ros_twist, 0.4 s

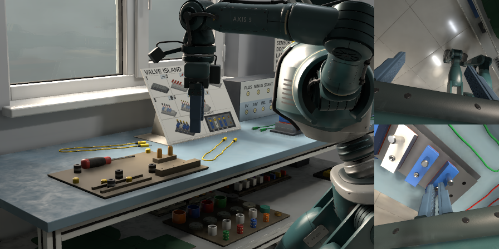R -47 -793 85, 0 0 -100, 20 -98 0, 7. L 348 370 259, 0 0 -100, 0 -100 0, 110. Base. Camera 287 1441 475, 7 -98 -21, -100 -8 1

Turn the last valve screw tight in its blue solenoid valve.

right_twist: {linear: {x: 0.001, y: -0.001, z: 0.000}, angular: {x: -0.02, y: 0.00, z: -2.18}}
right_gripper: {position: 0.000}
left_twist: {linear: {x: 0.000, y: 0.000, z: 0.000}, angular: {x: 0.00, y: 0.00, z: 0.00}}
left_gripper: {position: 0.110}
cmd_vel: {linear: {x: 0.000, y: 0.000}, angular: {z: 0.000}}
